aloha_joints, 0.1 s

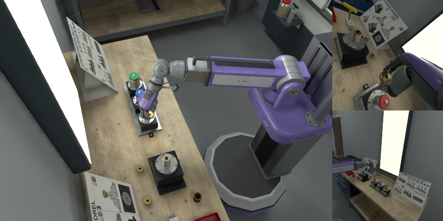R joints 15 95 65 30 -73 -56, 655 -57 1044, 0 0 -100, 79 61 0, 28, tips 15 24 122, 24 67 123, 6 68 123, -8 29 64, -17 31 56. Torso joints 697. Base. Camera 767 658 2092, -15 -56 -82, -97 26 0
[0.255, 1.659, 0.065, 0.524, -1.268, -0.975, 0.30, 0.015, 0.024, 0.122, 0.024, 0.067, 0.123, 0.006, 0.068, 0.123, -0.008, 0.029, 0.064, -0.017, 0.031, 0.056, 0.697, 0.000, 0.000, 0.000]

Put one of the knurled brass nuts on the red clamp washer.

[0.349, 1.635, 0.092, 0.581, -1.342, -1.146, 0.13, 0.018, 0.049, 0.114, 0.022, 0.054, 0.120, 0.006, 0.054, 0.118, -0.009, 0.029, 0.063, -0.017, 0.031, 0.057, 0.697, 0.000, 0.000, 0.000]
